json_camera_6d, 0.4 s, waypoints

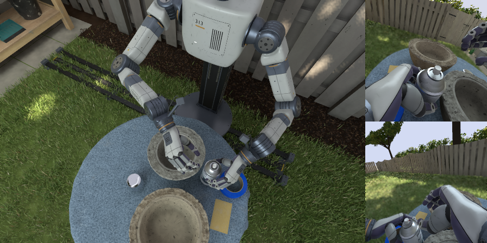R 45 129 696, 73 57 38, -16 68 -71, 35, tips 15 22 125, 21 72 126, 4 72 125, -12 74 122, -27 90 109. L 110 200 803, -79 16 59, 19 -85 48, 57, tips 15 -10 124, 21 -81 125, 4 -83 126, -12 -82 122, -28 -78 109. Base. Camera 898, 1 -49 -87
{"right": {"position": [0.045, 0.129, 0.696], "rotation": [0.668, -0.460, -0.584, -0.155, 0.682, -0.715], "gripper": 0.035, "thumb": [0.015, 0.022, 0.125], "index": [0.021, 0.072, 0.126], "middle": [0.004, 0.072, 0.125], "ring": [-0.012, 0.074, 0.122], "little": [-0.027, 0.090, 0.109]}, "left": {"position": [0.110, 0.200, 0.803], "rotation": [-0.584, -0.497, -0.642, 0.192, -0.853, 0.485], "gripper": 0.057, "thumb": [0.015, -0.010, 0.124], "index": [0.021, -0.081, 0.125], "middle": [0.004, -0.083, 0.126], "ring": [-0.012, -0.082, 0.122], "little": [-0.028, -0.078, 0.109]}, "base": [0.000, 0.000, 0.000]}

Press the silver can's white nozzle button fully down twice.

{"right": {"position": [0.079, 0.126, 0.696], "rotation": [0.674, -0.497, -0.546, -0.100, 0.671, -0.735], "gripper": 0.022, "thumb": [0.015, 0.027, 0.125], "index": [0.021, 0.067, 0.126], "middle": [0.004, 0.066, 0.125], "ring": [-0.012, 0.068, 0.122], "little": [-0.027, 0.087, 0.109]}, "left": {"position": [0.110, 0.200, 0.803], "rotation": [-0.584, -0.497, -0.642, 0.191, -0.853, 0.486], "gripper": 0.042, "thumb": [0.016, -0.055, 0.112], "index": [0.020, -0.059, 0.121], "middle": [0.005, -0.062, 0.121], "ring": [-0.012, -0.075, 0.121], "little": [-0.027, -0.078, 0.109]}, "base": [0.000, 0.000, 0.000]}
